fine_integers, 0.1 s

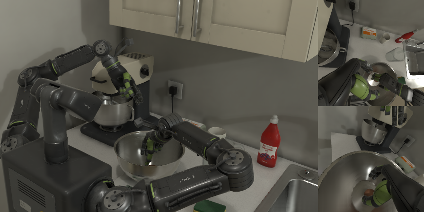R 393 -31 96, -17 18 -97, 71 71 0, 58, tips 15 10 125, 24 83 125, 6 84 125, -10 40 66, -22 39 59. L 451 75 290, -33 -78 -54, -75 -13 65, 58, tips 15 -10 125, 24 -83 125, 6 -83 126, -10 -40 66, -21 -39 60. Camera -512 -713 776, 76 53 -38, 59 -81 5
39306,-3132,9601,-11125,-26880,-1439,5838,1537,999,12457,2386,8316,12530,611,8357,12517,-973,4029,6583,-2180,3945,5893,45119,7482,28981,18253,-11192,1777,5820,1491,-1006,12460,2365,-8304,12529,639,-8347,12554,-985,-4034,6577,-2098,-3880,5969

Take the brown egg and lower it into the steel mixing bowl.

38486,-3066,15008,-11094,-26889,-1417,5846,1549,955,12467,2384,8334,12531,605,8434,12478,-996,3986,6626,-2164,3944,5905,45105,7492,28986,18262,-11198,1779,5811,1490,-1031,12460,2362,-8323,12529,636,-8356,12551,-997,-4049,6516,-2064,-3877,5971
